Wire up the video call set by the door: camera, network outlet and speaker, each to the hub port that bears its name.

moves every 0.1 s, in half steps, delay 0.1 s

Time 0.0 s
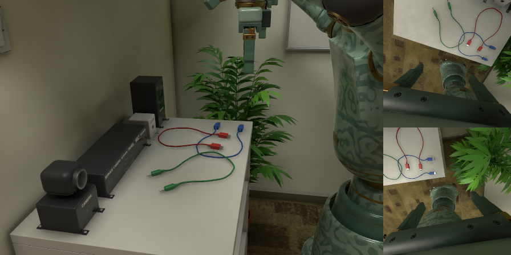C524 R554547530500600500514500599110e582507595 L531551449499600500513500599110e560509383

hold
B500503500
B501510502
L501500498 B503520504
B505530505
R499498495 B506539506
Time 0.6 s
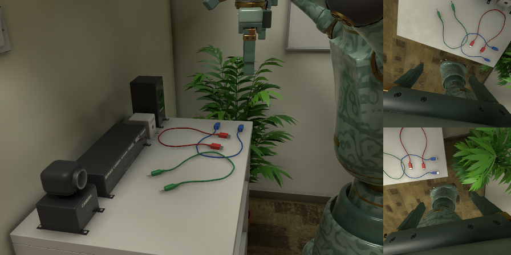C524 R552547524500600500513500599110e580507591 L529551442499600500513500599110e559509378

R502498497 B506546508
L502498497 B507553509
B508558510
B508562511
B508564511
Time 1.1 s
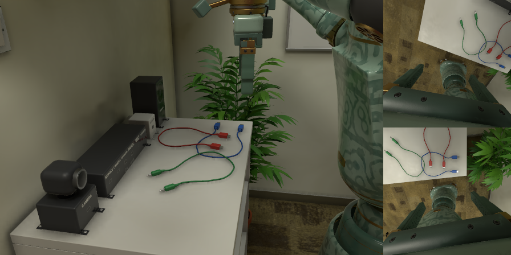C524 R543547493500600500510500600110e570507563 L523551410499600500509500600110e555509349

B509564511
B509563511
B508560511
B507556510
B507550509
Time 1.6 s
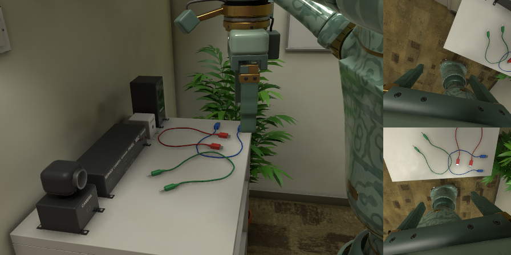C524 R534547454500600500505500600110e557507525 L517552371499600500505500600110e552509311

B506543507
B505535506
B504526504
B502516503
hold
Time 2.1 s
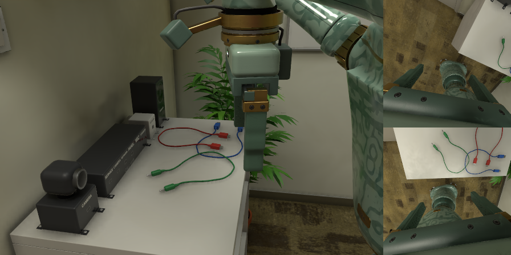C524 R530547432500600500503500600110e550507501 L515551348499600500503500600110e551509287

hold
hold
hold
hold
hold
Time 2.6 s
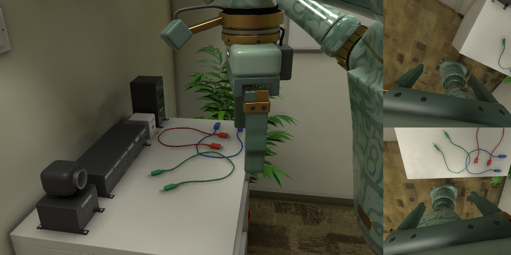C524 R530547432500600500503500600110e550507500 L515551348499600500503500600110e551509286

hold
R499522511501516503486
R496544523500534504472
R495552536501550505500
R493552544503560506486
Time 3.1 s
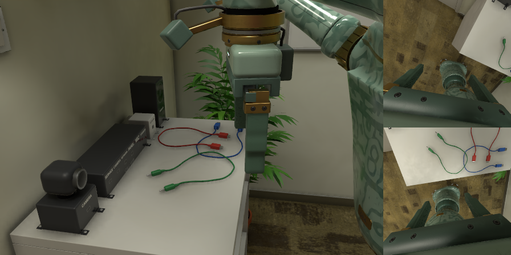C524 R529554435497600500520500598082e550510502 L515551348499600500503500600110e551509286

R493548544503564506500
R493544544505566507486
R493538544505566507500
R493534544505566507486
R493532544507566504500
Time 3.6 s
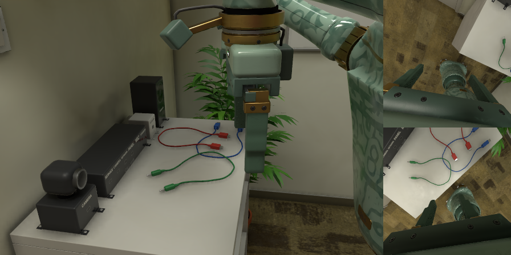C524 R526566448493600507574500567041e554519511 L515551348499600500503500600110e551509286

R494528543509566505500
R495526541509566505500
R497526542508566502500
R499526543509566500500
R497524542509566500500
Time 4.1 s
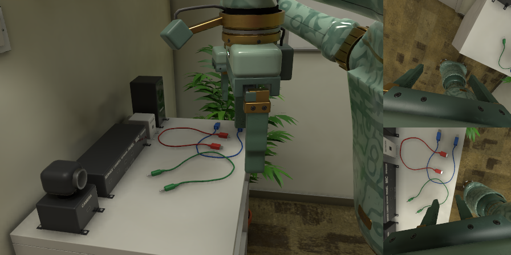C524 R525575460498598517600500510040e556524515 L515551348499600500503500600110e551509286

R497522542509566500500
R500524541508566498500
R498524540509566496500
R498524540509566496500
R499524538507564495500
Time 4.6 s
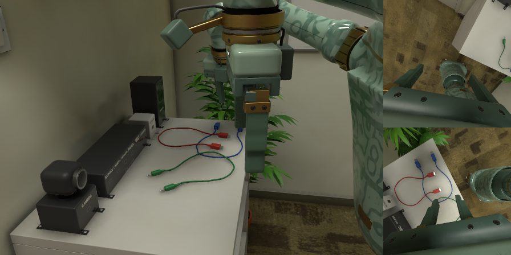C524 R524582471514597522585499448040e558529518 L515551348499600500503500600110e551509286

R499524538507564495500
R498524540506566494500
R498524540506566494500
R498526540506564494500
R498528540504564493500
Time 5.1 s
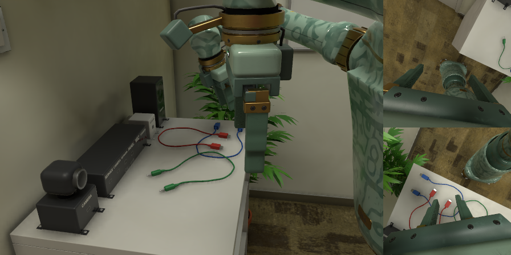C524 R523589483531594512537500407040e561535522 L515551348499600500503500600110e551509286

R497532542501566494500
R493534544501564494500
R492540546499562493500
R493548544499560493500
R494554535500546496500
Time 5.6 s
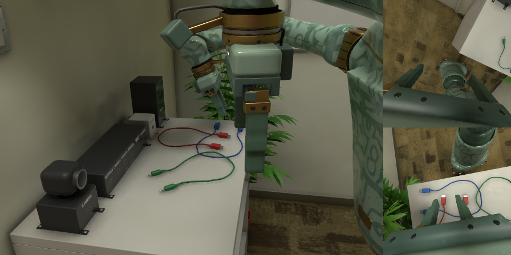C524 R522599495539591490476500403040e567543526 L515551348499600500503500600110e551509286

R496552523499530497500
R499532511500514500500
R500508504500504500500
hold
hold
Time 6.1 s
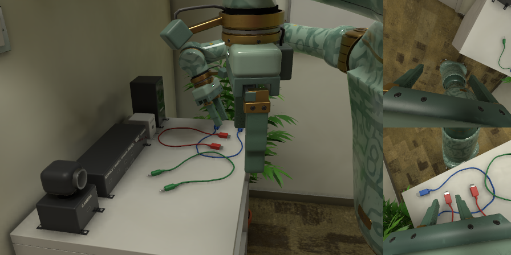C524 R521608499539590482457500410040e569548528 L515551348499600500503500600110e551509286

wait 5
R501498498
hold
hold
hold
R503520499499496502493
R503540499499490502500
R502546501
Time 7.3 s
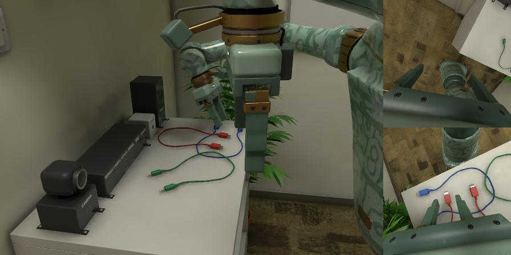C524 R521609499538591482458500409033e569549528 L515551348499600500503500600110e551509286

R500542500502496501500
R501530498
R500518500
R500508500
hold
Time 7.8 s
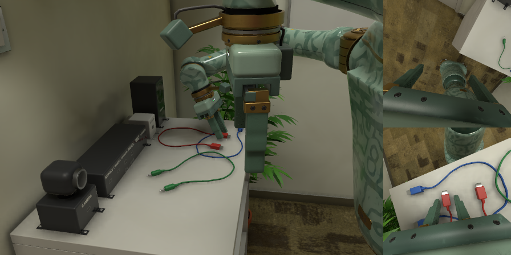C524 R521619499539591484462500407033e567552527 L515551348499600500503500600110e551509286

hold
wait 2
R499500502500500500467
R497498501
R497498501
hold
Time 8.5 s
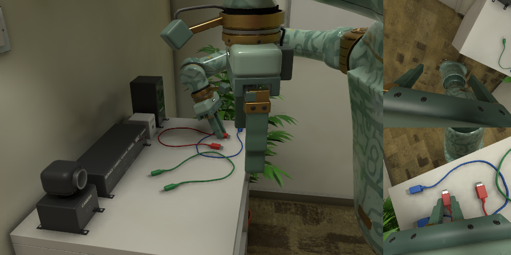C524 R520619499539591484462500407017e567552526 L515551348499600500503500600110e551509286

hold
R500494500500498500500
R498468496500494500500
R494442490500484500500
R485436473500462500500
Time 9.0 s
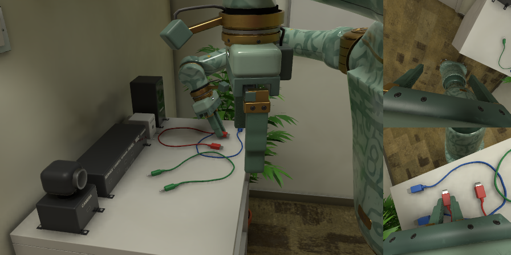C524 R520617499539591485464500407017e567551526 L515551348499600500503500600110e551509286

R477444459501444498500e444462468
R471458454501434498500e438460460
R468470452498430499500
R469480453498430499500
R469486457500432500500
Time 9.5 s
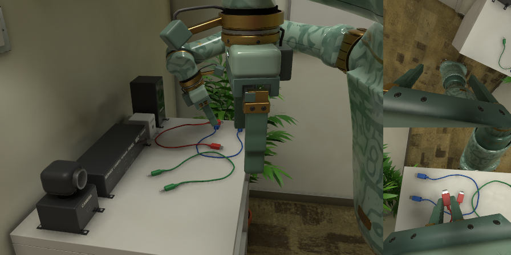C524 R513603489542591507516500401017e553542518 L515551348499600500503500600110e551509286

R468490459500432500500
R466492458500430500500
R468494459500430500500
R467494461500430500500
R465496460500430500500
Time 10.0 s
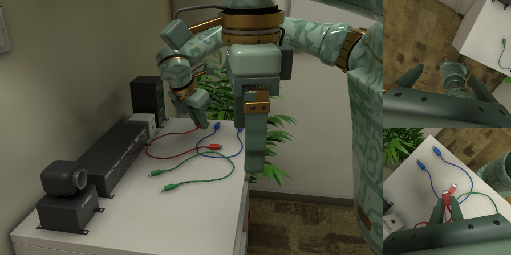C524 R504601477529590532574500433017e541535505 L515551348499600500503500600110e551509286

R465498460502430501500
R465500460502430501500
R464500459499430502500
R463502456499430502500
R463502456500430500500
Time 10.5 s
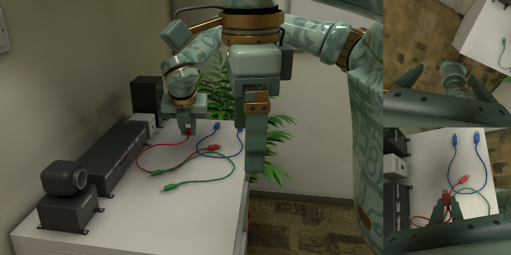C524 R494600466502590545600501494017e536530495 L515551348499600500503500600110e551509286

R462504453500430500500
R460506452499430502500
R460508449499430502500
R458508448500432500500
R455510446499432502500
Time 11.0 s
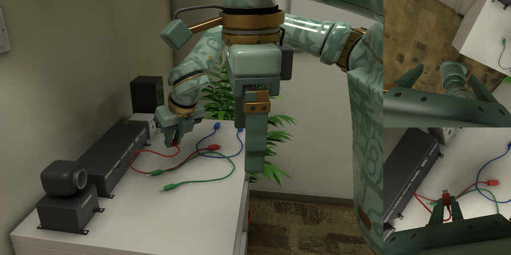C524 R483602453473589537581500558017e533530490 L515551348499600500503500600110e551509286

R452516443499432502500
R448524443499432502500
R442530444499438502500
R441538457499460502500
R448542477499482502500
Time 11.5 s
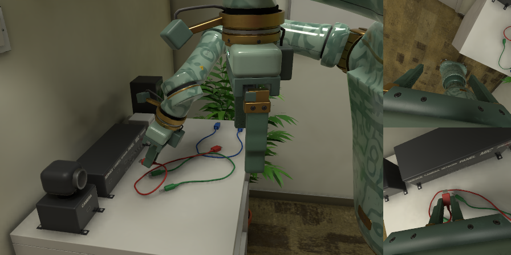C524 R468608437456589514530500595017e530535486 L515551348499600500503500600110e551509286

R470528492
R491508500
hold
R502498501
hold
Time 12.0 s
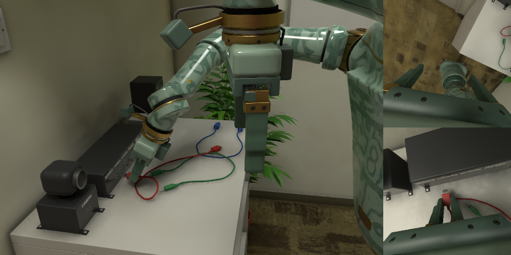C524 R461613434455589510522500598017e527541482 L515551348499600500503500600110e551509286

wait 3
R501498503
R499498506
R498498508
R500498509
R500496509
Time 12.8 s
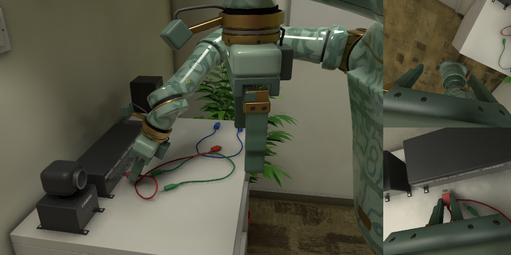C524 R460613435455589510522500597017e528541483 L515551348499600500503500600110e551509286

R497496510
R495498509
R494498506
R493498505
R493498505
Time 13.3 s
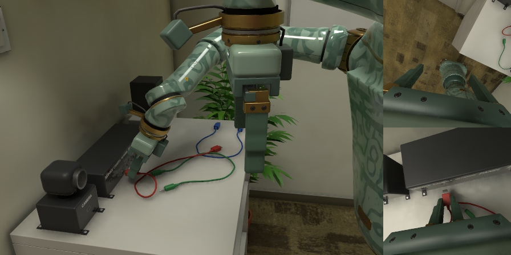C524 R459613437455589510522500597017e528541484 L515551348499600500503500600110e551509286

R494498503
R495498501
R493498501
R490500501
R490500501
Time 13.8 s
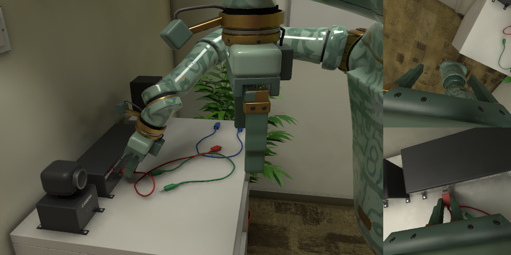C524 R457613438455589510522500597017e528541483 L515551348499600500503500600110e551509286

R492498502
R489500503
R486500504500500500500
R484500504
R481500505
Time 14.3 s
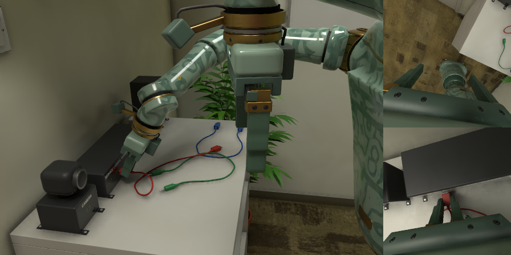C524 R455613439456589510523500597017e527542482 L515551348499600500503500600110e551509286

R478500506
R481500505
R475500507
R471502506
R497502501499500502500
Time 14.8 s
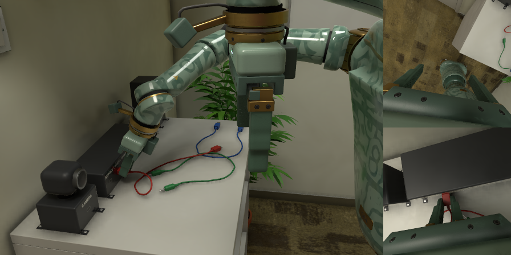C524 R454613439458590510522500597017e527542481 L516551348499600500503500600110e551509286

R497502501500500504500
hold
hold
hold
hold
R498500499501500503500
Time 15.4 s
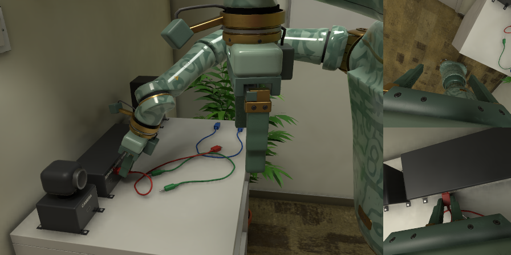C524 R454613439457590510522500597017e527542481 L515551348499600500503500600110e551509286

R503500499
hold
hold
hold
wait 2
R504500498500500500515
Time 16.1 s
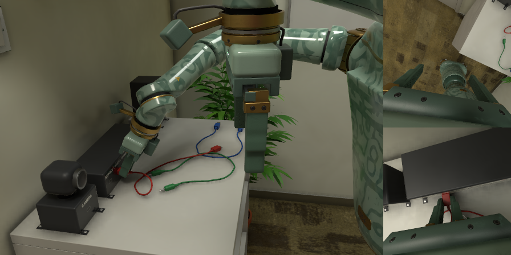C524 R454613439455589510522500597017e527542482 L515551348499600500503500600110e551509286

hold
hold
hold
R507482504
R517456507
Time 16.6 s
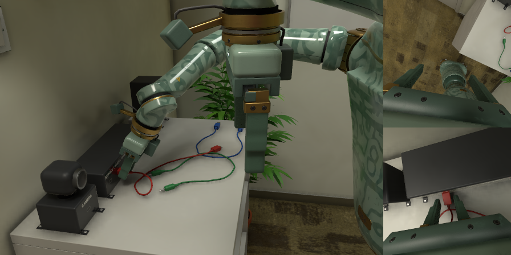C524 R454613439455589510522500597032e527542482 L515551348499600500503500600110e551509286

R534444517499516502500
R556450532501540503500
R564466541502558501500
R562478545503566502500
R559486543503568502503
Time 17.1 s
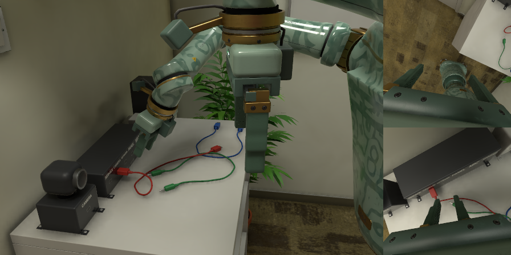C524 R467601446459588524552501585032e531532487 L515551348499600500503500600110e551509286

R555492541503568502500
R553494540506568501503
R554496538506570501500
R554498535504570500500
R554498535504568500500
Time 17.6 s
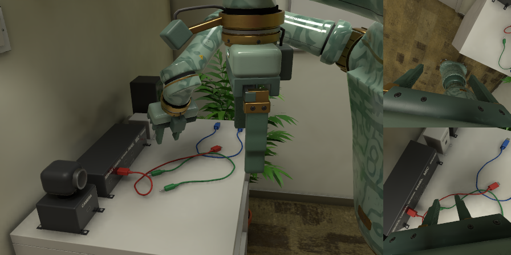C524 R482599457481586547593501537036e532527486 L515551348499600500503500600110e551509286

R554500535505568499503
R555502533505568499500
R556504534505568499500
R558506535505568499500
R561510535505566499500e511524536
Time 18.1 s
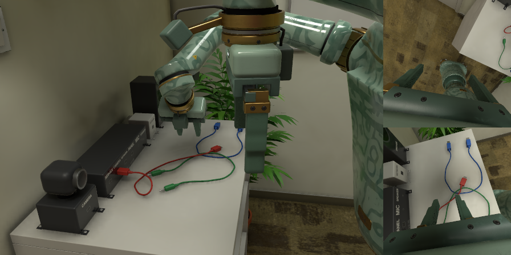C524 R497600466515584552596500472039e532528488 L515551348499600500503500600110e551509286

R563516536504566498500
R556524534504556498500
R548532529504540498500
R533528519501524498500
R514514508
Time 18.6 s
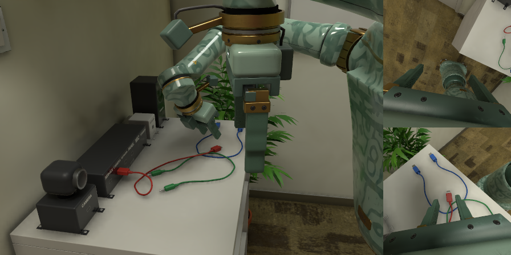C524 R512607475540582540571500429039e537535499 L515551348499600500503500600110e551510286

R504502500500502500500
R501500498
hold
hold
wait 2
R501518503500500500488
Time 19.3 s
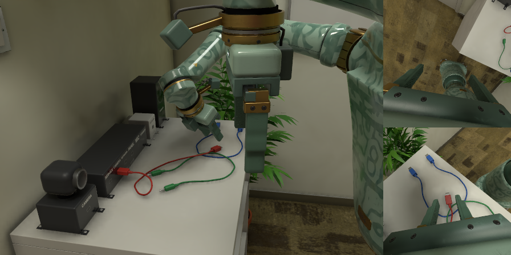C524 R513608475541582539569500427039e538537501 L515551348499600500503500600110e551509286

R499536506
R500542504500502500500
R499540502
R500530500500500500500
R500518500
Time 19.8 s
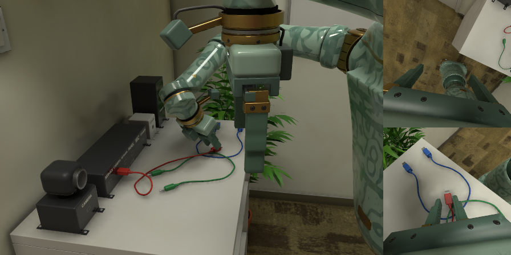C524 R512616476542582539568500427027e537543501 L515551348499600500503500600110e551509286

R503508499
hold
hold
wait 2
R504500498500500500473
R505498496
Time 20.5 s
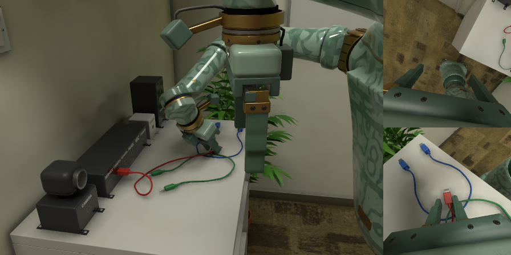C524 R512619476542582539568500427027e536544500 L515551348499600500503500600110e551510286

hold
hold
hold
R501494498
R499468495500496500500
R492440486500488500500
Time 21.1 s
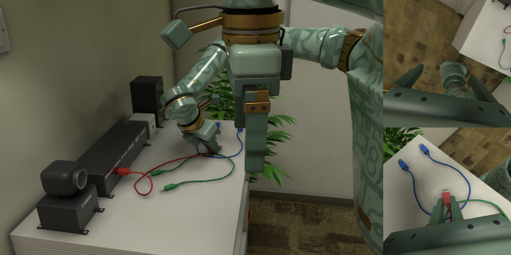C524 R513618475542582539568500427017e536544500 L515551348499600500503500600110e551509286

R478432462500472500500
R464438438500454500500
R455456426500444500500
R453470425500440500500
R452482427500438500500
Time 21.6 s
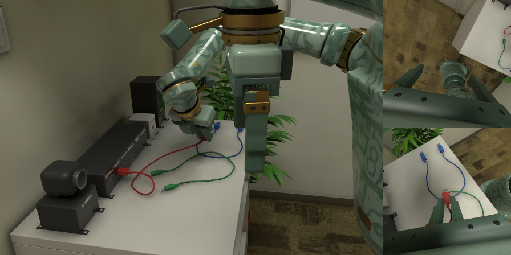C524 R505603463527582550588500453017e531532488 L515551348499600500503500600110e551509286

R451488428499438502500e482488435
R451492428499436502500e488492445
R453496429497434501500e491494451
R451498428497434501500e492498457
R451500428499434502500
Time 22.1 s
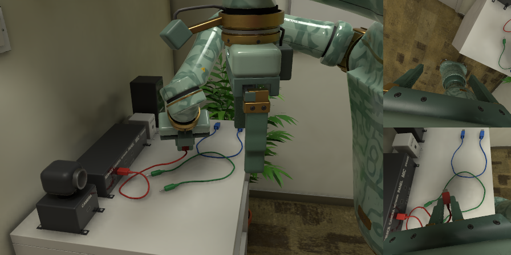C524 R491600443494582557599499512017e527528470 L515551348499600500503500600110e551509286

R451502428499434502500
R450504426497434501500
R450506423497436501500
R448510422497436501500
R444514420497436501500
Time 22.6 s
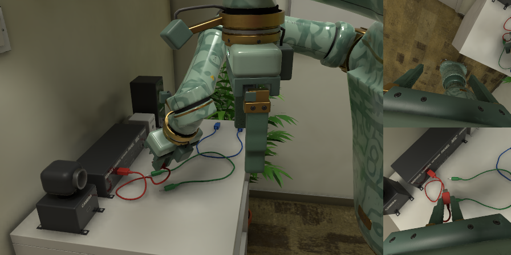C524 R477601422461582542573499568017e525529460 L515551348499600500503500600110e551509286

R443520419497440501500
R437528420497444501500
R432536425499450502500
R436542447499470502500
R447542472497488501500
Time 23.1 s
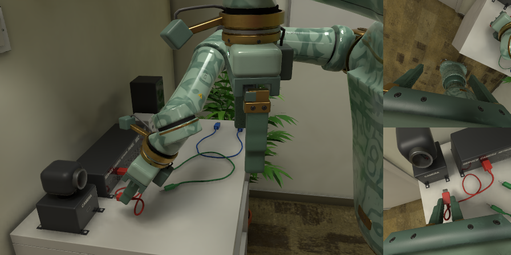C524 R460607400445582516527499596017e523539451 L515551348499600500503500600110e551509286

R471528490
R491510500
R501500503499502502500
R501500503
hold
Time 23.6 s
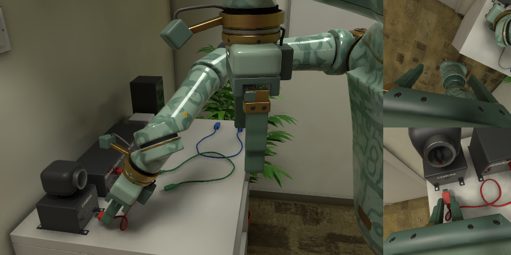C524 R453613396444582512522500598017e523546445 L515551348499600500503500600110e551509286

hold
hold
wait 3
R500496504
R499494506
R498494508
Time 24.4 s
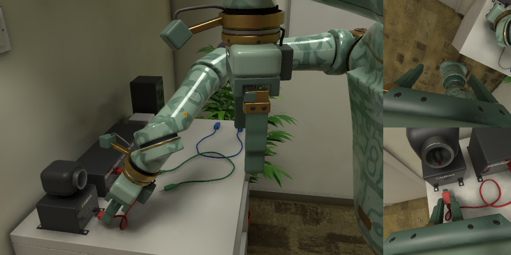C524 R452613397444582513522500598017e523546446 L515551348499600500503500600110e551509286

R498494508
R498494508
R496494507
R493496505
R493496505
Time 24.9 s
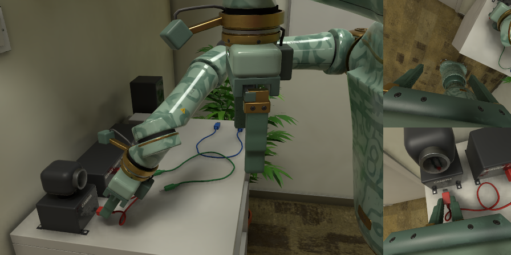C524 R451612399444582513522500598017e523545447 L515551348499600500503500600110e551509286

R494498503
R492498502
R492498502
R492498502
R492498502
